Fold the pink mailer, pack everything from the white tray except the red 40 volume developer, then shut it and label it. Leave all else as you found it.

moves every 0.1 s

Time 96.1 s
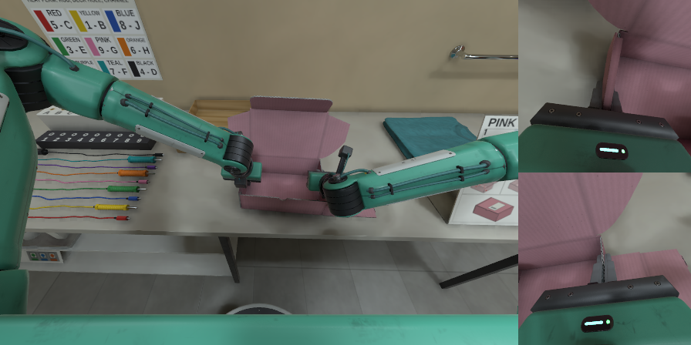C547 R548618353507555583600500491002e628548304 L487628349503593537600500491009e408526319 E500547

hold
hold
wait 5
R500500500500500500514
R500500500500500500512
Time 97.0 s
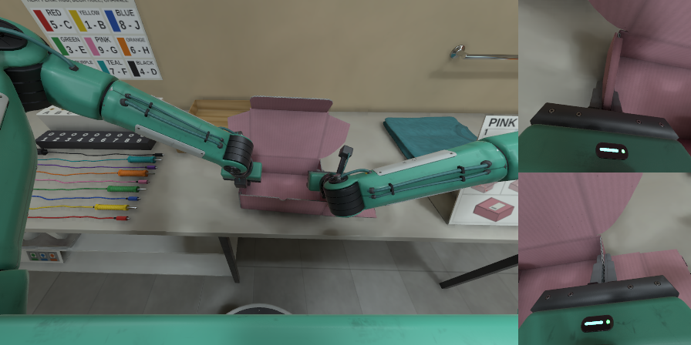C547 R549618352507555583600500492008e628548303 L487628349503593537600500491009e408526319 E500547

hold
hold
R499499499
R498497497498500500500
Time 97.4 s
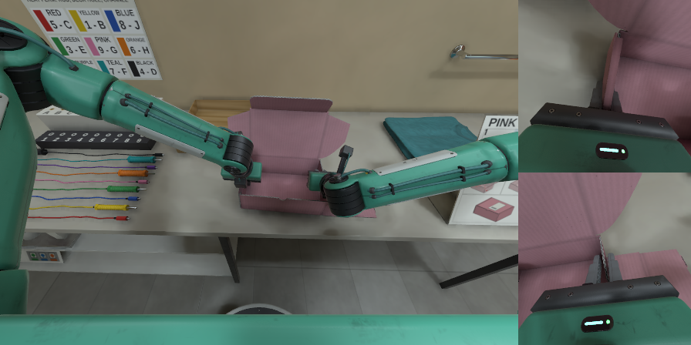C547 R549618352507555583600500491014e628548303 L487628349503593537600500491009e407526319 E500547

R498492494495500500500
R498482489492501501500
R501475485489501501500
R508474482484501501500e515473478
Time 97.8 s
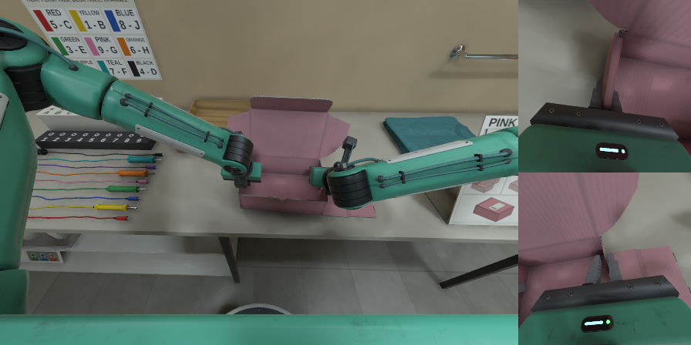C547 R548611348507564576600500491014e631542300 L487628349503593537600500491009e408526319 E500547

R517478481479501502513e522474468
R525486482475501503500
R530495485473500504526
R529505489474499505500
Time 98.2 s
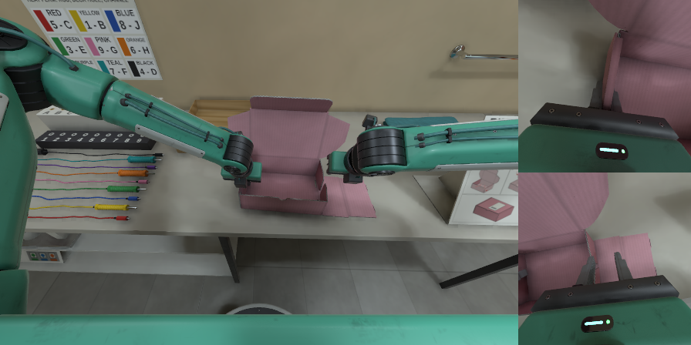C547 R558605341505586551599501490048e641535285 L487628349503593537600500491009e407526319 E500547

R526513493476499504530
R523519495478500503500
R521521496479500503526e504507496
R520522496480500503500
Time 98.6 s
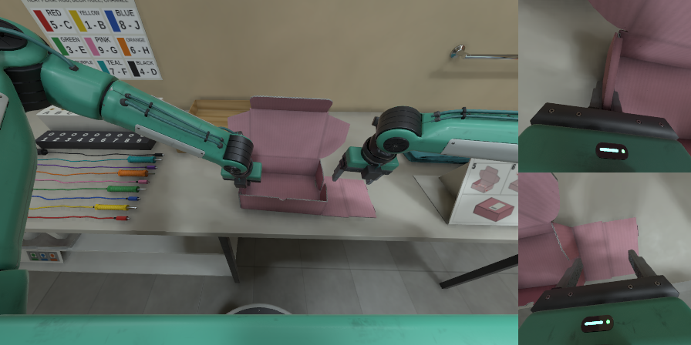C547 R568612338499598520599503490099e646539279 L487628349503593537600501491009e407526319 E500547

R518522496483500502507
R514524497488500501500
R510523498493500501500
R506519499
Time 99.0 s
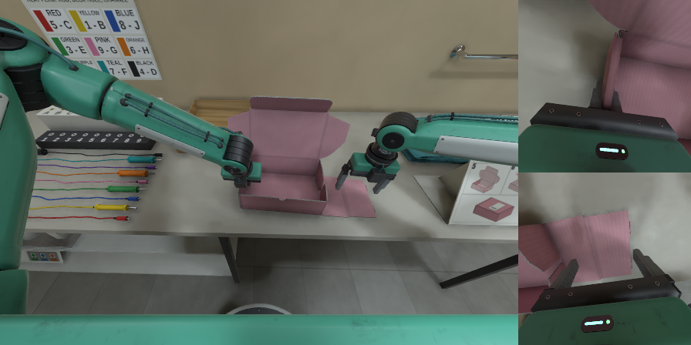C547 R575622337496600501599504490106e646543279 L487628349503593537600501491009e407526318 E500547

R503512499499500500500
R500505500
hold
R499500500
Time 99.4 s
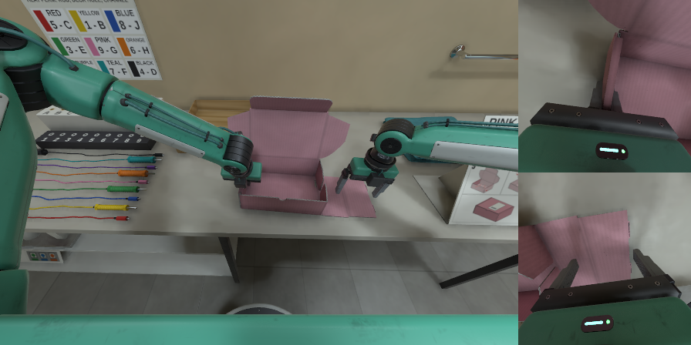C547 R576626337496600500599504490106e647545280 L487628349503593537600501491009e407526319 E500547

hold
hold
R500502500
R500504500
R500505500500499499500
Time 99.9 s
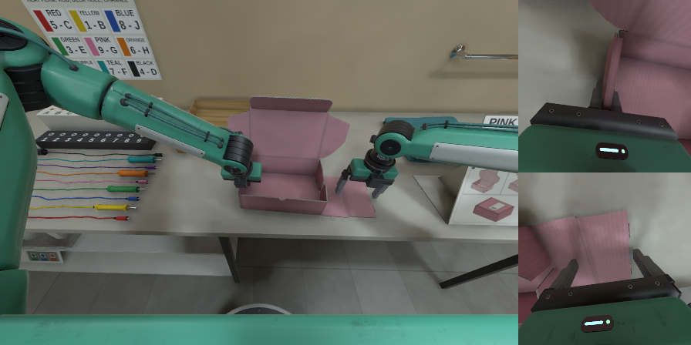C547 R576627337496600501599504490106e647545280 L487628349503593537600501491009e407526319 E500547

R499505500
R499505500
R499504500
R500504500e499499502
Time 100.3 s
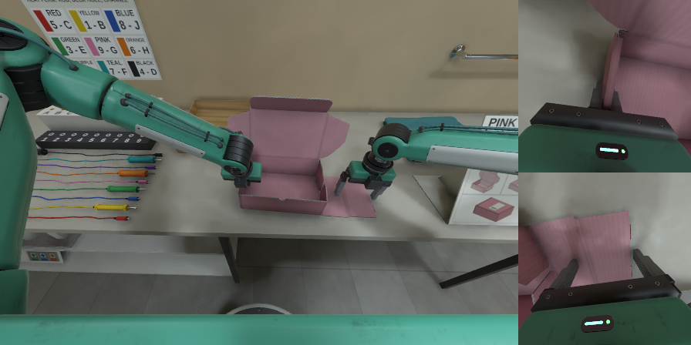C547 R576629337497600501599503490106e646546280 L487628349503593537600501491009e407526319 E500547

R499504499e499499502
R499504500e499500502
R499499500
R499499500
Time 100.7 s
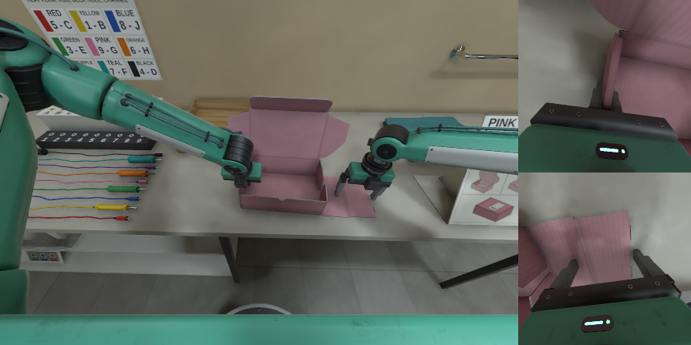C547 R576630337497600500600503490106e646545281 L487628349503593537600501491009e407526319 E500547

hold
hold
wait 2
R497500499
R496500499
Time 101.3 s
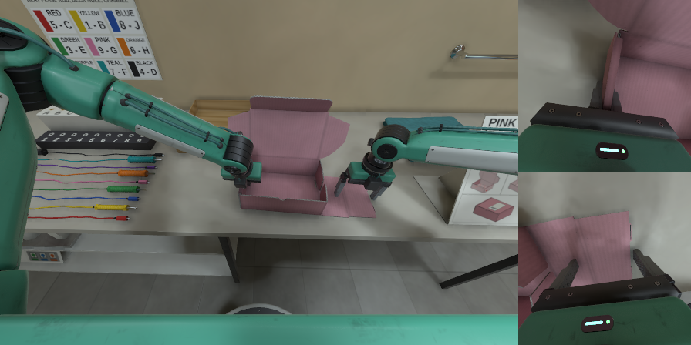C547 R576630337497600501599503490106e646545281 L487628349503593537600501491009e407526319 E500547

R492501500
R491500501
R492500501
hold
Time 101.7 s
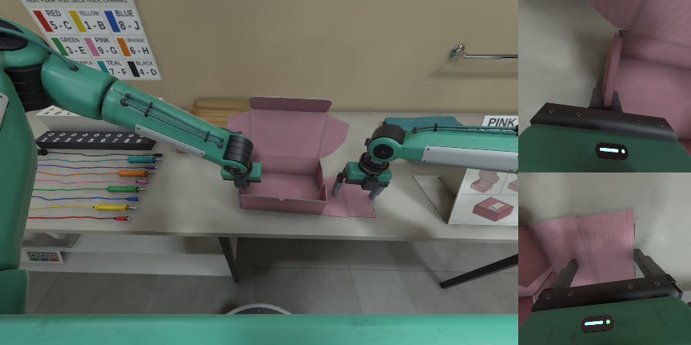C547 R574630337498600500600502490108e645545283 L486628349503593537600501491009e407526319 E500547

R494500500
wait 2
R495498500
R496495500
R496492500
